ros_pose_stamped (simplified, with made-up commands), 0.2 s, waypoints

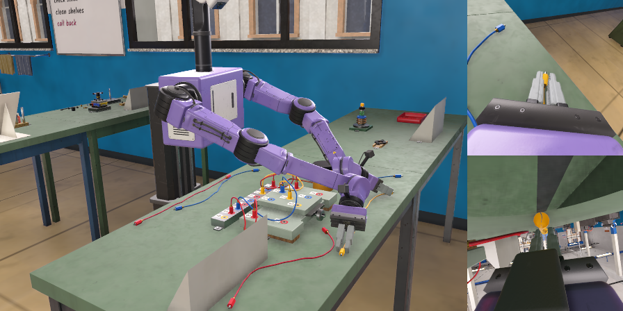R 644 -316 18, 6 -86 -50, 100 7 0, 12. L 691 154 18, 63 60 -50, 69 -72 0, 12. Base. Camera 876 -1396 605, -44 85 -29, 89 45 -3
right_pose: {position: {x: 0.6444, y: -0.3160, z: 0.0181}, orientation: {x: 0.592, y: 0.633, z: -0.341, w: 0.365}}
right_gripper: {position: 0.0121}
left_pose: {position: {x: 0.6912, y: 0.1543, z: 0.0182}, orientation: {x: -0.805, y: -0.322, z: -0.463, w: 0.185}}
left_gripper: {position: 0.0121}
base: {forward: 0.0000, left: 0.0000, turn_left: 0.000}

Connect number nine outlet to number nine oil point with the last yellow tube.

right_pose: {position: {x: 0.6444, y: -0.3160, z: 0.0481}, orientation: {x: 0.583, y: 0.689, z: -0.303, w: 0.306}}
right_gripper: {position: 0.0001}
left_pose: {position: {x: 0.6912, y: 0.1543, z: 0.0482}, orientation: {x: -0.823, y: -0.374, z: -0.399, w: 0.151}}
left_gripper: {position: 0.0001}
